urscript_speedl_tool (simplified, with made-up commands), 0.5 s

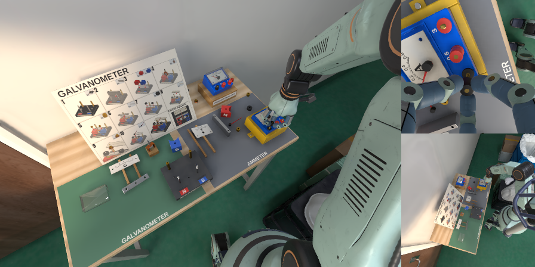R 268 567 403, 0 100 0, -38 0 -93, 11, tips 0 -14 146, 11 6 146, -12 6 146. Base. Camera 677, 0 85 53, 100 0 0

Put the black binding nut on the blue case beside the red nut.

speedl(in_tool([0.000, 0.005, 0.027, 0.00, 0.00, 0.00]), a=5)
rq_move(255)
set_thumb([0.000, 0.000, 0.000])
set_index([0.000, 0.000, 0.000])
set_middle([0.000, 0.000, 0.000])
set_base([0.000, 0.000, 0.000])
